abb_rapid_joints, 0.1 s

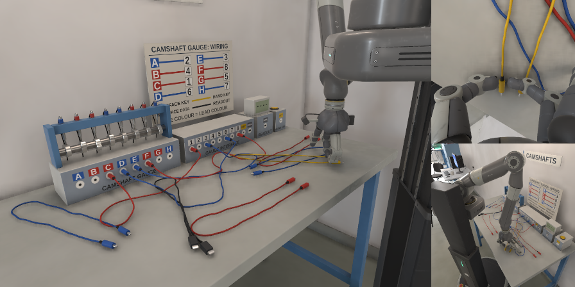R joints 74 60 -7 136 -16 -19 29, 101 -286 869, 0 0 -100, 15 -99 0, 14, tips 0 -20 158, 30 124 157, 0 18 160, -30 125 157. Torso joints 985. Base. Camera 230 698 1255, 25 -91 -33, -97 -25 -4
MoveAbsJ [73.5,59.6,-6.8,135.8,-16.4,-18.8,29.3], vmax, fine, tool0;
g_MoveTo 14.4;
Set_thumb [0.0,-19.8,157.6];
Set_index [30.3,124.4,157.0];
Set_middle [0.0,17.9,160.4];
Set_ring [-30.3,124.7,157.0];
Set_torso [985.5];
Set_base [0.0,0.0,0.0];

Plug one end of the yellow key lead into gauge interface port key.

MoveAbsJ [73.3,61.3,-6.9,135.0,-15.6,-20.0,29.4], vmax, fine, tool0;
g_MoveTo 14.5;
Set_thumb [0.0,-19.9,157.7];
Set_index [30.3,124.9,157.2];
Set_middle [0.0,18.4,160.4];
Set_ring [-30.3,124.7,157.2];
Set_base [0.2,0.0,0.0];
